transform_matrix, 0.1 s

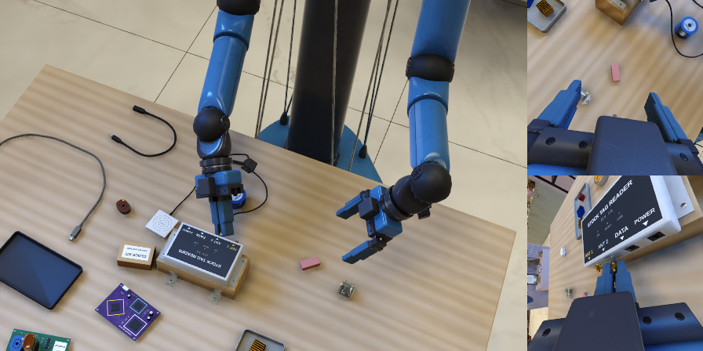R 563 -136 59, 78 31 -54, -15 -76 -64, 8. L 557 116 125, 15 -56 -82, -97 -25 -1, 94. Base. Camera 1398 35 1495, -57 -7 -82, -19 98 5
right matrix: 0.607 -0.146 0.781 0.563 -0.577 -0.756 0.308 -0.136 0.545 -0.638 -0.544 0.059; gripper: 0.008
left matrix: 0.203 -0.967 0.150 0.557 -0.792 -0.253 -0.556 0.116 0.576 -0.006 -0.818 0.125; gripper: 0.094
base: 0.000 0.000 0.000

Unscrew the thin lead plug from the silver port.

right matrix: 0.636 -0.161 0.754 0.562 -0.434 -0.883 0.178 -0.136 0.638 -0.440 -0.632 0.057; gripper: 0.006
left matrix: 0.203 -0.968 0.150 0.557 -0.792 -0.253 -0.556 0.116 0.575 -0.006 -0.818 0.125
